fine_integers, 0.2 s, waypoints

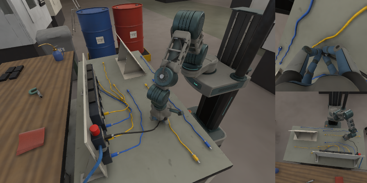R 459 217 27, -24 -27 -93, 97 1 -25, 12, tips 0 -10 157, 19 0 157, 0 21 157, -11 0 156. Base. Camera 693 653 632, -18 -74 -65, -96 28 -6
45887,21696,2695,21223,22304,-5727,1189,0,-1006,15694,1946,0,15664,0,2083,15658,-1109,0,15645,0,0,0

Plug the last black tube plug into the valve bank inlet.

45881,21607,3737,21221,22306,-5727,0,0,-257,15292,799,0,15164,0,1015,15179,-65,0,15046,27,0,-4
